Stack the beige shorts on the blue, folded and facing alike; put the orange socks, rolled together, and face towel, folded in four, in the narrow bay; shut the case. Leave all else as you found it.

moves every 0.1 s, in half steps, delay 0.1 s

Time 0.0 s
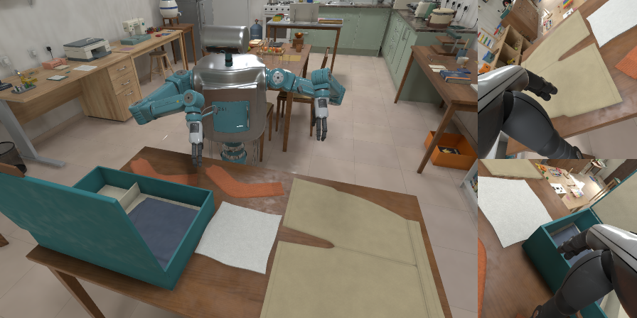C538 R458659463500600500498500400096t515488623i521606624m504606625e393632513 L582649489500600500501500600096t515512623i521394624m504394625e621641560

hold
B500502499
B499506498
B497512496
B495519493
B494525490
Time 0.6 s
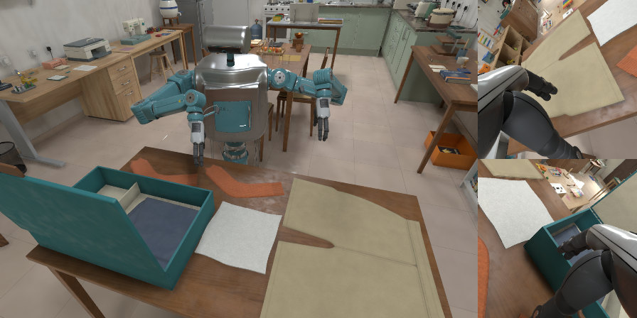C538 R460659464500600500497500400096t515488623i521606624m504606625e395632514 L584649488500600500502500600096t515512623i521394624m504394625e623641559

B494530488
B493535486
B491541484
B490546483
B490551481
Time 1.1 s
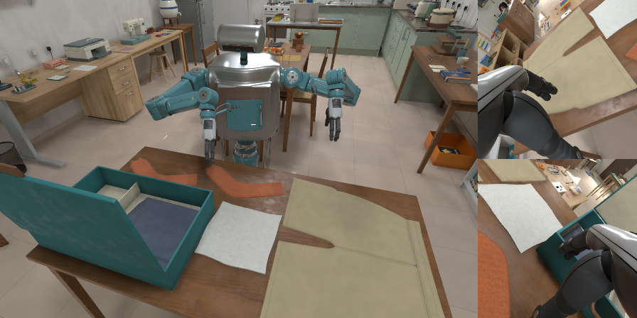C538 R472659470500600500492500400096t515488623i521606624m504606625e408633523 L597649487500600500508500600096t515512623i521394624m504394625e639641556

B489554479
B488558478
B487561477
B487564475
B487567474
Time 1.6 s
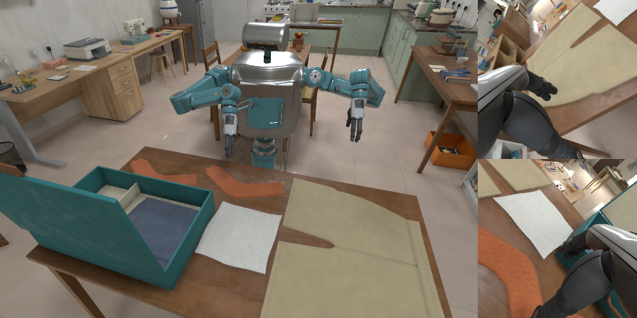C538 R493659477500600500484500401096t515488623i521606624m504606625e433633535 L620649484500600500516500599096t515512623i521394624m504394625e666641550

B486569474
B486570473
B486570473
B486570473
B486570473
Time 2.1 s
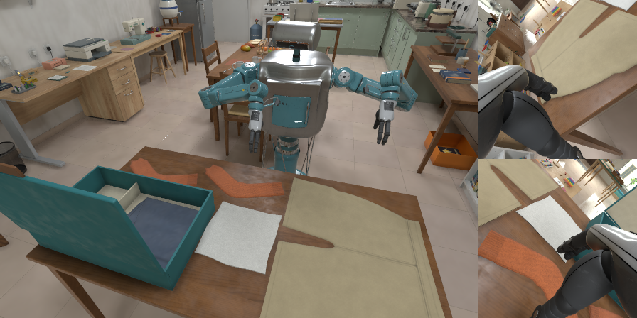C538 R519659483500600500474500404096t515488623i521606624m504606625e465632547 L645649477500600500526500597096t515512623i521394624m504394625e698641538

B486570473
B486568474
B486566475
B487564476
B488561476
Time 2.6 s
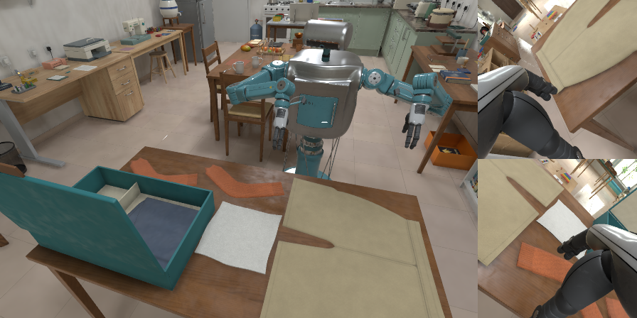C538 R545659487500600500464500407096t515488623i521606624m504606625e498633556 L670649468500600500536500593096t515512623i521394624m504394625e729641523

B488557478
B489553480
B490549481
B491545482
B491540485
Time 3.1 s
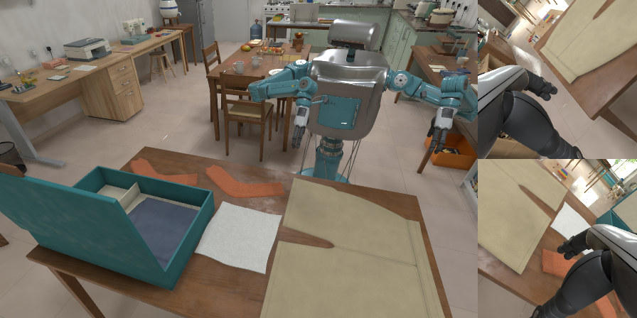C538 R566659488500600500457500410096t515488623i521606624m504606625e525632560 L689649459500600500543500590096t515512623i521394624m504394625e753641509

B492534487
B494528489
B495523491
B496517493
B498511496
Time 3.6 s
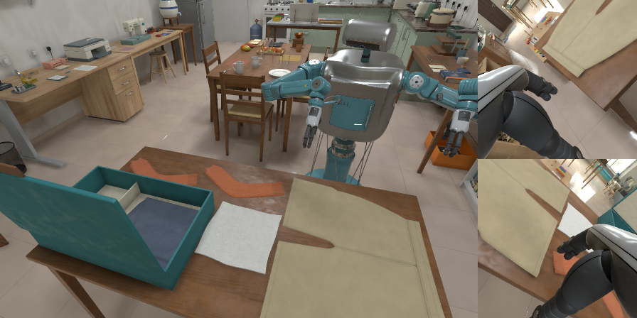C538 R578659488500600500453500412096t515488623i521606624m504606625e541632562 L699649454500600500547500588096t515512623i521394624m504394625e766641500

hold
hold
hold
hold
hold
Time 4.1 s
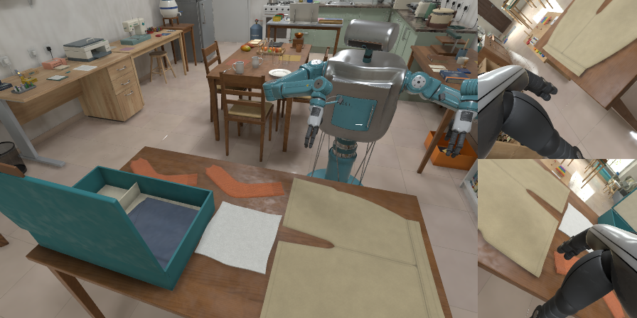C538 R579659488500600500452500412096t515488623i521606624m504606625e544632562 L700649453500600500547500588096t515512623i521394624m504394625e768641498

hold
hold
R494504484500498500500t500501500i500499500 L474506475500498500500t500498500i500501500m500501500e477504475
R487510471t500506502i500496501m500498500 L449512449t500499500e446516449
R482516462500496500500t500503501i500497501m500496500 L434514436500498500500t500497501i500503501m500504500e422528438
R485516462500496500500t500503501i500497501m500499500 L434518436500496500500t500496501i500504501m500502500
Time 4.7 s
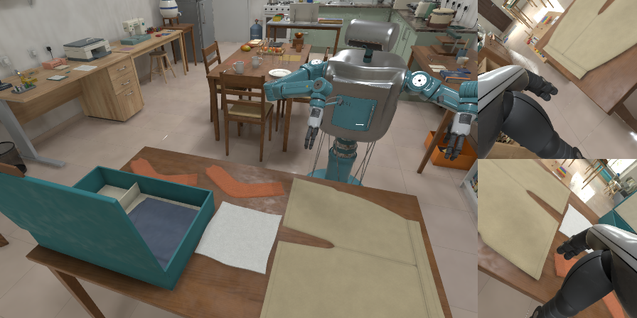C538 R577659485500600500453500412096t515490624i521604625m504606625e544633561 L695650448500600500547500588096t515510623i521396624m504394625e763642493

R485516465500496500500 L436520439t500495501m500500501
R485518465499496501500t500506501i500495501m500499500 L438522440497496500500t500492501i500505501m500501500
R485520465499496501500t500503500i500497500m500496500 L439524442497496500500t500498500i500502500m500504500
R486520467499496499500t500503500i500497500m500495500 L443526443t500498500i500503500
R486522470499496499500m500495500 L447528445499496501500m500505500
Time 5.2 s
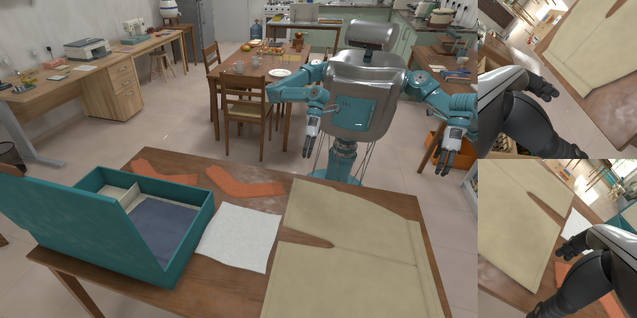C538 R573664476500600501456500410089t515496625i521598626m504603625e547634558 L678656433500600500544500590088t516503625i521402626m504398625e743648482

R487524471499496501500t500502500m500499500 L450530448499496501500t500498500m500501500
R489524473499496501500t500512501i500493501m500496500 L453532451500496500500t500487501i500507501m500504500
R488524475500496500500t500502500i500498500m500496500 L456534454500496500500t500497500i500503500
R490526477500496500500t500501499i500498499m500495500 L460534456499496501500i500503500m500505500
R490526477500496500500t500499499i500500499m500495500 L462536459497496500500t499500500i500499500m500501500
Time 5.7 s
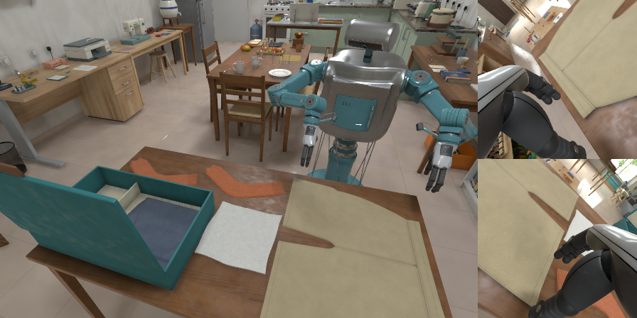C538 R570670468500600501460500408076t515503625i521593626m504596625e549637556 L665663419500600501541499591075t516496625i521408626m504403625e728650477

R491526478500496500500i500498499m500496500 L467536460497496500500t500487500i500506500m500504500
R491528481497496500500t500505500i500497500 L469536463t500498500i500502500
R492530483497496500500t500501500i500499500 L472538466499496501500t500501499i500501499m500505500
R491530484500496500500t500503500i500497500m500498500 L475540469t500499500i500501500m500502500
R492532485t500510500i500492500m500495500 L476544470500496500500t500488499i500507500m500504499
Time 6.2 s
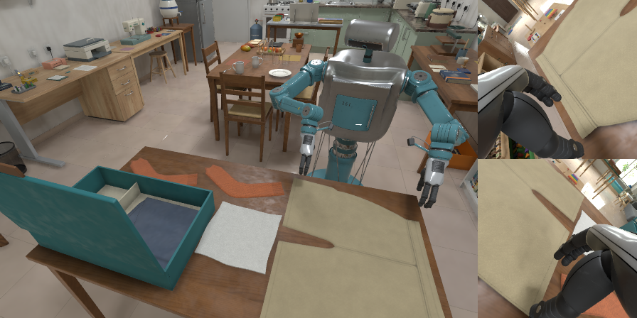C538 R567678463500600500463500407072t515504625i521591625m504591625e552640554 L656672409500600500538500592069t515493625i521410626m504409625e717651476

R494534484500498500500t500503500i500496500m500496500 L477546472500496500500t500499500i500503500m500503500
R495536486t500503500i500497500m500498500 L480548475499496501500t500499500i500502500
R494538487499498501500t500499500m500499500e506510497 L481550476499496501500t500505500m500503501
R495540491t500499500m500498500e506510497 L486554478i500501500m500503500
R495540491500498500500 L485552481499496499500
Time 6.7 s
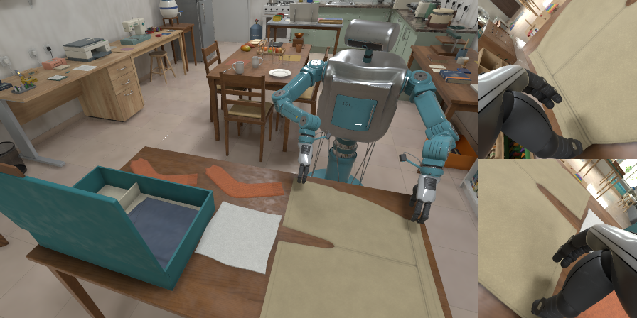C538 R565687459500600500465500406062t515509625i521585625m504587625e554643552 L651685402500600501535499594061t515490625i521414626m504413625e708652476

R497528494 L492536488
L497516494
hold
hold
hold
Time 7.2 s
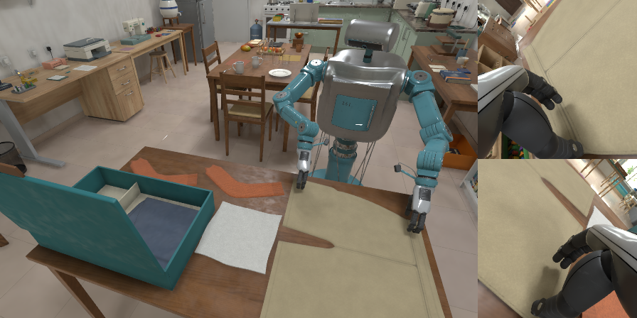C538 R565692458500600500466500406062t515509625i521585625m504585625e556645552 L649692400501600500533500594061t515491625i521415626m504415625e704653477

R500502500 L500502500
R500506500500498500500 L500506500
R500510500 L500508500
R500510500 L500510500
R500510500 L500510500
R500510500 L500510500
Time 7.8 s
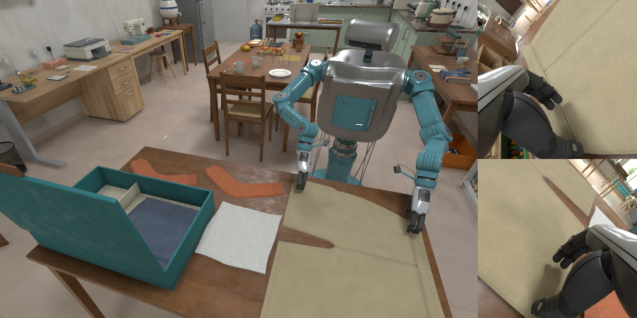C538 R565694458500600500467500406062t515509625i521585625m504585625e556646552 L649694400501600500533500594061t515491625i521415626m504415625e704653477

R499510499 L500510500
R500510497499500499500 L500512500500500503500
R501510499 L500512500
R500510500 L500510500500500500500
R500510500 L499510501
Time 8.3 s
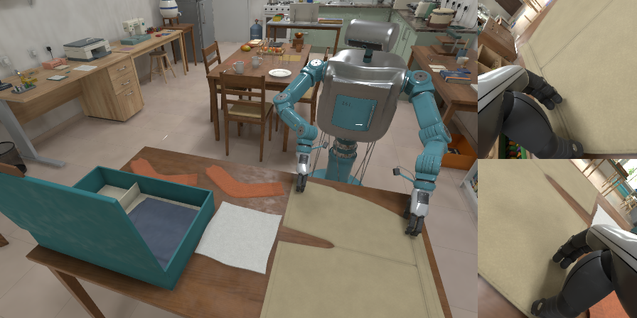C538 R565697457501600500467500406062t515509625i521585625m504585625e556647552 L649697400499600500533500594061t515491625i521415626m504415625e704654478

R500510500 L499510501
R500510500 L500510500
R500510500 L500510500
R500510500 L500512500
R500500500 L500502500500500500500
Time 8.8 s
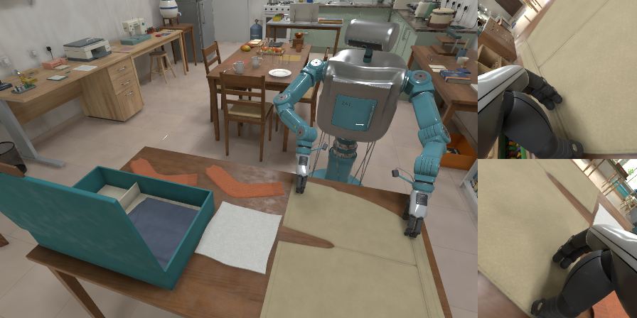C538 R565699457500600499467500406062t515509625i521585625m504585625e557648552 L648698400500600499533501594061t515491625i521415626m504415625e703655478

L500500500m500499501
hold
hold
Li501499499
hold
R500502500m500499500
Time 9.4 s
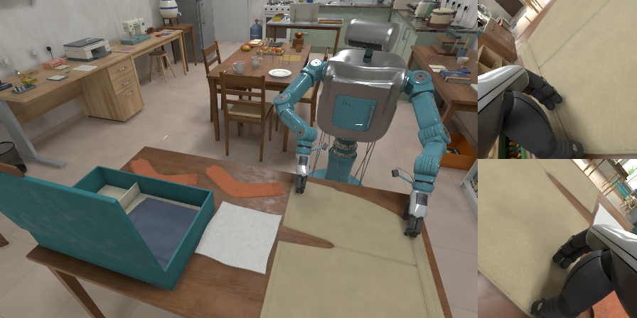C538 R565698457500600500467500406062t515508625i521585625m504585625e557648552 L648698400499600499533501594061t515492625i521415625m504415625e704655478

R500504500 L500504500i499500500
R500506500
R500506500 L500506500
L500508500m499498500
R500508500
Rt500501499i500498500m500498500 Lt500499500i500503501m500501500
Rt500503500m500499500 Lt500497500
R500510500t500513500i500491500m500496500 L500508500t501488499i500508500m500504500
Rt501522498i500485499m500492500 Lt501480498i500514499m500507500
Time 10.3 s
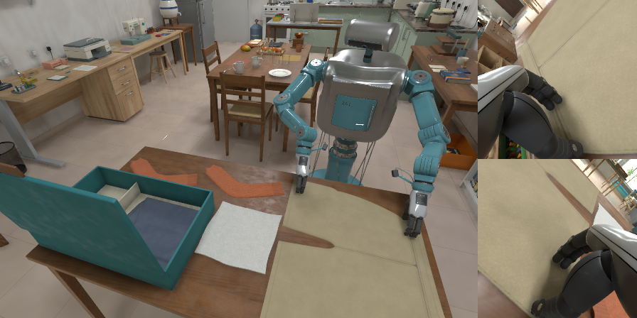C538 R565699457500600499467499406061t515509624i521584625m504585625e557648552 L648698400499600499533502594060t515491625i521416626m504416625e704655478

Rt501523497i500484498m500491499 L501510501t501476496i500517498m500510499
R499508501t501520496i500485498m500490499 Lt501481496i500516497m500511498
Rt500509498i500491498m500492499 Lt500491498i500510498m500508499
R500508503t499500500i500496499m500497500 Lt500500501i500503500m500503501
Rt499489502i500505501m500503501 L503506500t499510503i500494502m500498502
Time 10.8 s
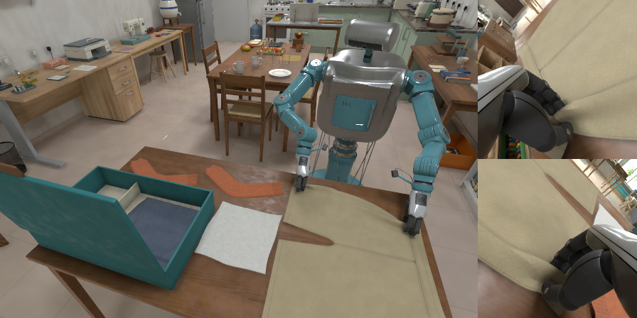C538 R565699457500600499467499406020t516535621i521567624m504572624e557648552 L648699400499600499533502594019t517466621i521434623m504428623e704656478

Rt499483503i500510502m500506502 Lt499516503i500489502m500495502
R499506501t499484503i500510502m500506502 Lt499516502i500489501m500494501
Rt500487502i500509502m500506502 Lt499513501i501490501m500494501
Rt500490501i500507501 Lt499510500i501493500m500495501
Rt500492500i500506500m499504501 Lt499507500i501495500
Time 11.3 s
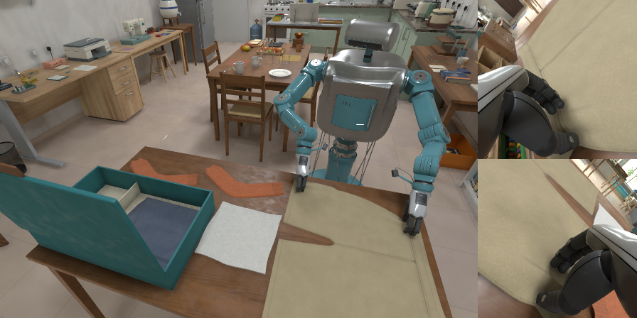C538 R565699457500600499467499406042t515519624i521575625m504576625e557648552 L648698400499600499533501594043t515482624i521424625m504424625e704655478

Li500496500
hold
Lt500497500i499500500m500499500
Rt500507500i500497500m500499500 Lt501491500i500505500m500502500
Rt501514498i500492499m500496499 Lt501485498i500509499m500504499
Rt501521497i500488498m500494499 Lt501483498i500510499m500505500
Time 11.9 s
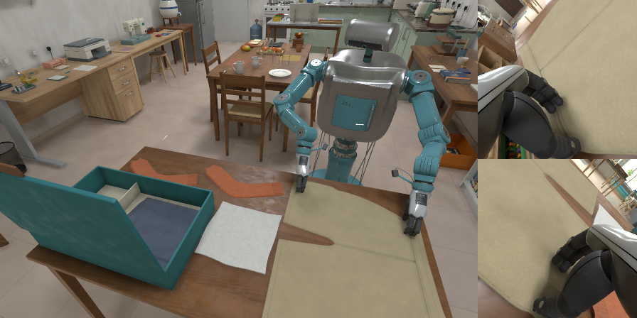C538 R565699457500600499467499406051t515512624i521579625m504578625e557648552 L648698400499600499533501594048t515485624i521421625m504423625e704656478

Rt501519497i500488498m500493499 Lt501487498i500509499m500505500
Rt501514497i500490498m500493499 Lt500493499m500504500
Rt500505500i500494500m500495500 Lt500498500m500504500
Rt500499501 L501510501t499501501
R499508501t499495502i500499501m500498501 Lt499503501i500501500
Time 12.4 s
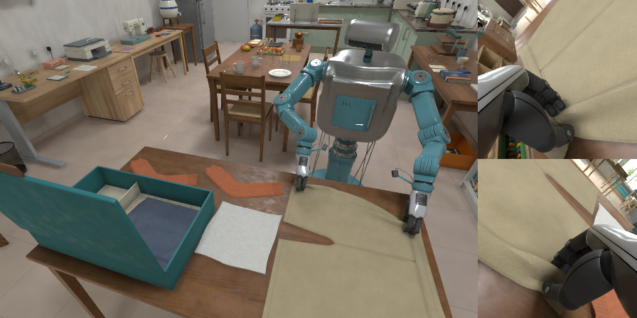C538 R565699457500600499467499406017t516536621i521566623m504569623e557648552 L648699400499600499533502594024t516469622i521431624m504429624e704656478

Li500500501m500501501
Rt499496501m500498501 Lm500501501
Rt500497501i500501501m500499501 L503510500i500501500
Rt499495502i500502501m500500501 Lt500499500i500502500m500502500
Rt499495502 Lt500493499i499505499m500504500
Rt500495501 Lt501487497i499509498m500506499
Rt500495501i500502501 Lt501486496i499510497m500506498
R500510503t500498501i500500501m500499501 Lt501488497i500509498m500506499
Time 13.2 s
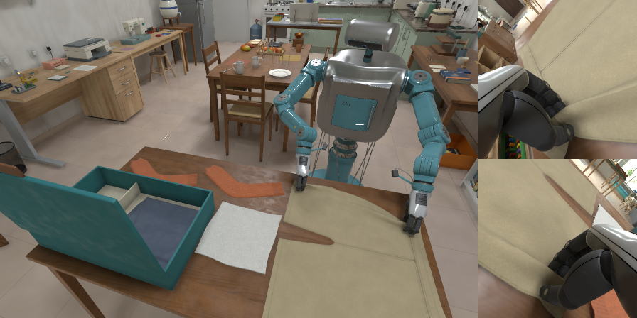C538 R565699457500600499467499406023t515529624i521566625m504567625e557648552 L648699400499600499533502594017t516466623i521435624m504434624e704656478

Rt500502500i500499500m500499500 Lt500491497i500508498m500505500
Rt500510498i500495498m500497499
R499510501t501515496i500491497m500494498 Lt499496499i500505499
R499508501t501514496i500492498 Lt499497500
Rt502517493i499489496m500494498 Lt500494498i500506498m500504499
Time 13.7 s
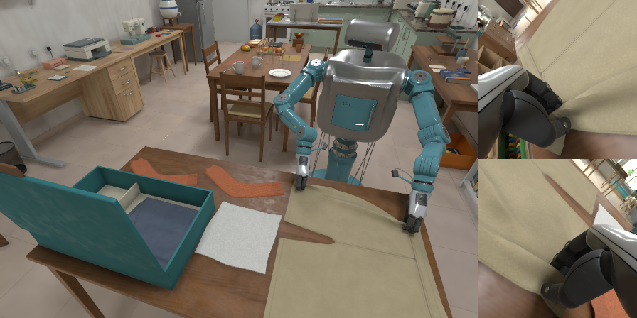C538 R565699457501600499467500406013t516536623i521562624m504564624e557648552 L648699400499600499533502594005t517459621i521440623m504439624e704656478

R499506501t501514494i499489496m500495498 Li500506499
R499508501t501510496i500491497m500496499 Lt499496499i500505499m500503500
Rt501508497i500492498m500498500 Lt499498499i500504499m500502500
R499508501t501506498i500493498 Lt499499500i500503499
Rt500507498m500498500 Lt499498500
R500510500t501511496i499490497m500497499 Lt500491497i499507498m500504499
Rt501513495i499489497m500496499 Lt501483493i499512496m500507498
Rt502520491i499484494m500493498 L503512500t502478490i499516494m500509497
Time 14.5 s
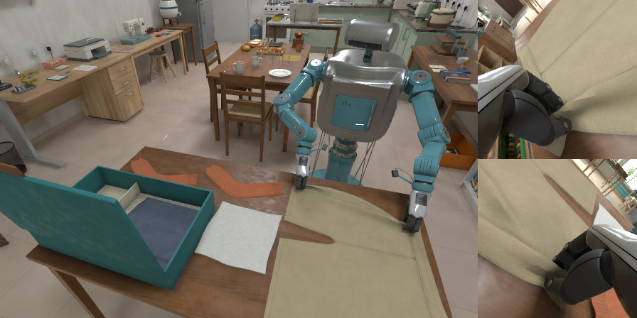C538 R565699457501600499467499406002t516542621i521558624m504559623e557648552 L648699400499600499533502594004t517460622i521441624m504440624e704655478

R499510501t502522490 Lt502477489i499517493m500509496
Rt503522489i500483493m501493497 Lm501509496
R499510501t503523489m501493497 L503512500t502477489i499517493
Ri499482493 L503510500
Rm500492497 Lt502476489m500510497
Li500518493
R500510500t502524489i497482492 Lm500510496
Rt502524488 Lt503475488i500519492
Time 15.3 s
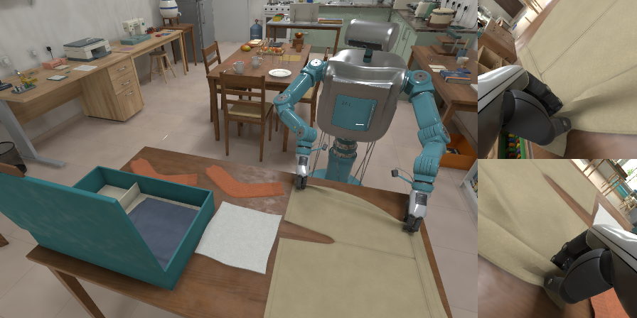C538 R565699457501600499467499406000t517542622i523557624m504557624e557648552 L648698400499600499534502594002t516459622i520442624m504442625e704655478

Ri498481492m500492496 Lm501510496
hold
R499510501
Rt503524488m501491497
Lm500510495
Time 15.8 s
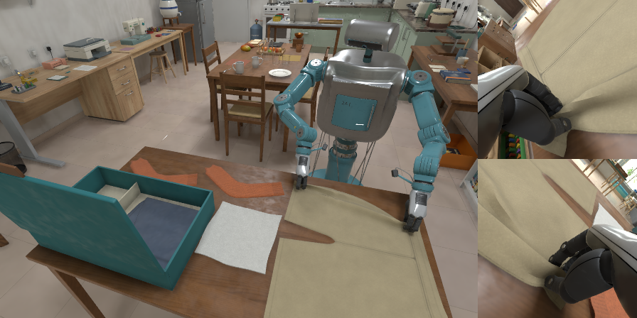C538 R565699457501600499467499406000t516543622i525555624m504557624e557648552 L648698400499600499534502594002t516459622i519442624m505442625e704655478

hold
Rt503524488
hold
R500506503501500501500 L504508502
R501496504500500503500 L506500503
R502486509499500501500t503524488 L507490507499498499500
R502478511496500501500m500491496 L508482512497498500500
R504476513496500501500 L506478513i501519492
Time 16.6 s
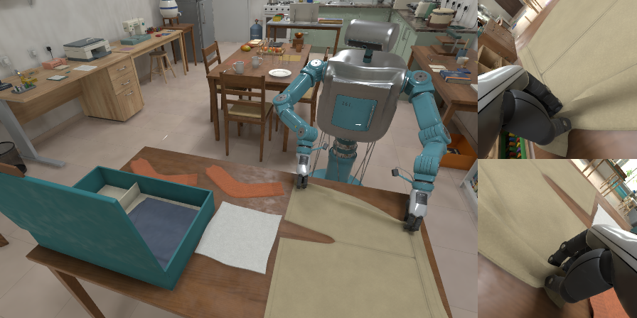C538 R565698458500600499467499406000t516543622i526555624m504557625e556648553 L648698400500600499533501594002t516459622i519442624m504443625e705656478

R505480514497500503500t503524488 L505480514497500500500
R503482516497500503500 L506484516496500501500
R506484519496500501500 L506488519496500501500m501510496
R506484522494500503500 L508488520494500503500
R507486523494500503500i494482492 L507490523494500503500t502474487
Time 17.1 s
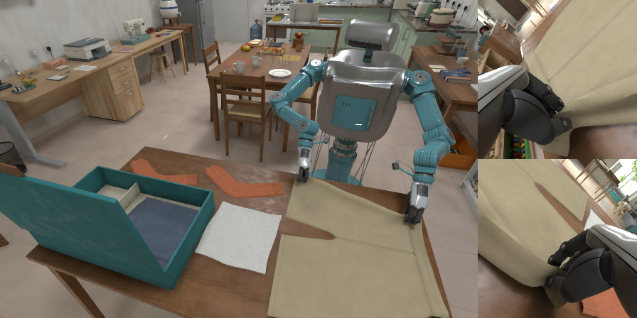C538 R566692462498600495467494406000t515544622i526555624m503557625e552648557 L650693404499600495533505594002t517460623i521443625m504443625e711658479

R509486527496500501500 L510490526494500503500m500511495
R510486529496500501500t504524488 L511490530496500501500
R510488532494500503500m501491496 L513490532496500501500
R511488536494500503500i498480491 L512492535494500503500t502473487i499519491
R512488540494500503500 L514494536494500503500
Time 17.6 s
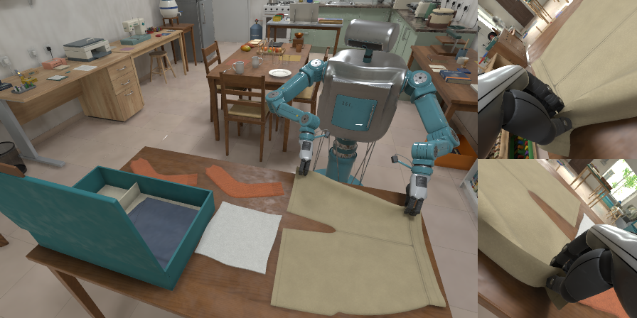C538 R569688469495599489467488406000t514544622i522557625m503556624e547649563 L652690411497599490533511594002t517460623i521443625m504443625e719662482

R512488540496500501500t505525488e480496529 L515492540494500503500
R515490543496500501500m501491496 L515492543496500501500i494518492
R515488546494500503500 L516494545496500501500i493517493
R516492550494500503500i499479490m502490495 L516496548496500501500
R514492552496500501500t506525487 L519496550493500501500t501473487i495519492e540504518
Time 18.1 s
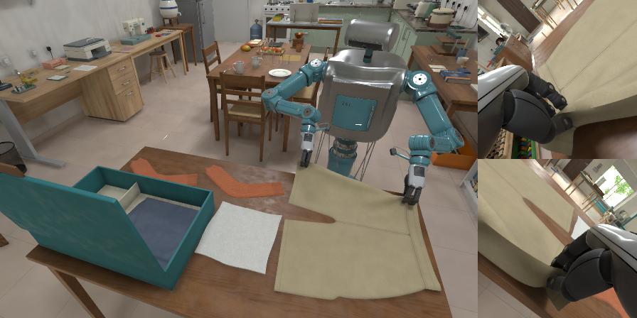C538 R572685479493598484467482407000t513544622i520557625m503557625e543649571 L656688422494599484532517593000t518459623i524444625m504445624e728666486

R516492553496500501500 L520496552493500501500i497519491m501509496
R517492555496500501500i495480491 L520496555496500501500t502472486m501509496
R520494558494500503500 L520498558496500501500i500521490
R520498560494500503500 L521498559496500501500
R516498553496500501500e489498532 L519498550496500501500
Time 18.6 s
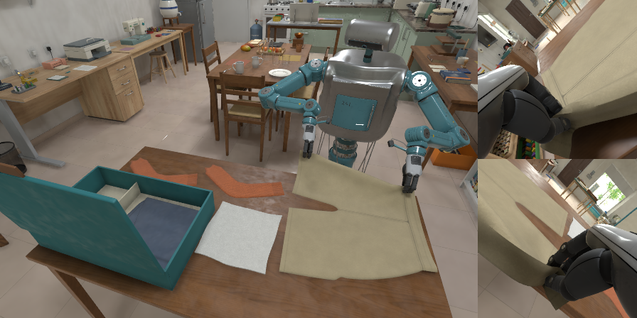C538 R577683493492597478468477408000t516544622i525556625m505557625e540650581 L661687436493597479532523592000t516459623i519443625m504447624e739668491

R508498530 L510500529
R502500509 Lt501472486i496520491m500508496
hold
hold
hold
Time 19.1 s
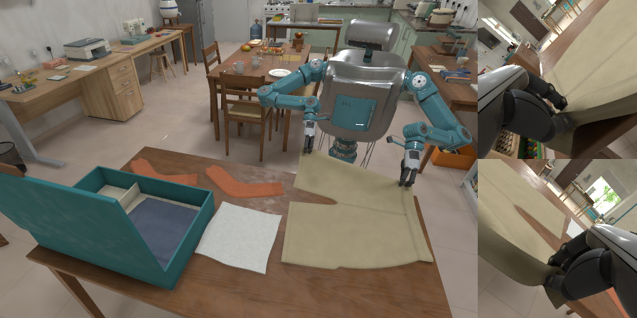C538 R579683500491597476468475409000t516544622i525556625m505557625e538650585 L664687442492597477532525592000t519459623i527445625m504449623e743668494

Lt500471486
hold
hold
Lm501507497
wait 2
Lt501471485
R500498500 L501498499
R499486490501500499500 L499492490504500499500i492519491
R498472480504500499500 L495486480510500496500
R497466476506500497500 L493484474513500496500
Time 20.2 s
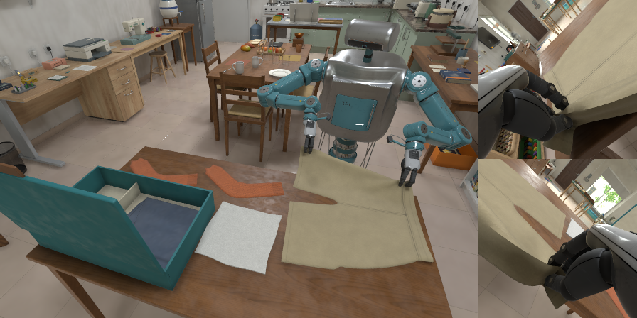C538 R579682499491597477468475409000t516544622i525556625m505557625e538650584 L664686442493597478532523592000t518458623i526445625m503449623e742668493

R497468476506500497500 L493484474513500496500i496522490
R497468476506500497500 L493482474513500496500
R498466474506500497500 L493482474513500496500
R497466473506500497500 L493484474513500496500
R498466474506500497500 L493484477512500495500
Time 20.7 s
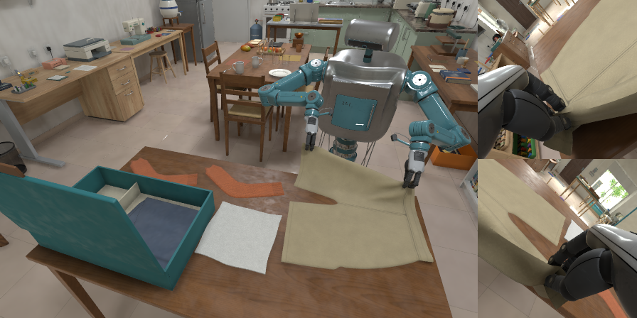C538 R578673493494598482467481407000t516544622i525556625m505557625e539645576 L662682435496599490533511594000t517458623i522444626m503450623e735665487

R497466476506500497500 L493482477512500495500
R498468477506500497500 L493482477513500496500
R498480486 L495490486
L499496496
hold
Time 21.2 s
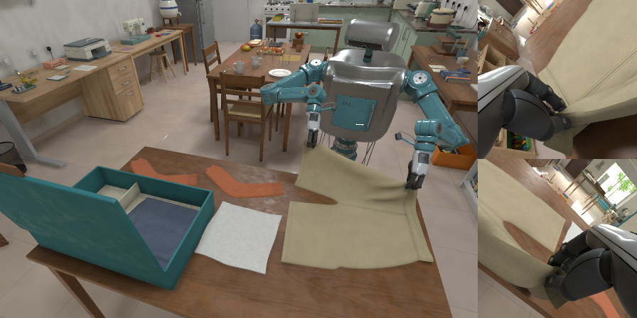C538 R578666487496599487467486407000t515544622i525556625m505557625e541641570 L660678430500600500533500594000t517458623i522444626m503450623e728661482

hold
hold
hold
B506501500
B518503500
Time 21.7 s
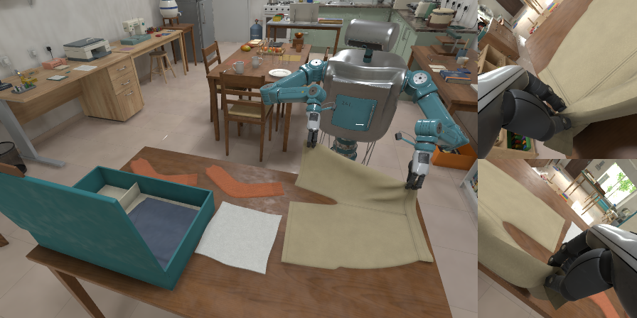C538 R578665487496599487467486407000t515544622i525556625m505557625e541641570 L660678430500600500533500594000t517458623i522444626m503450623e728661482

L499502496501500499500 B533505500
B546507500
R499502496 B552508501
B551508501
B544507500
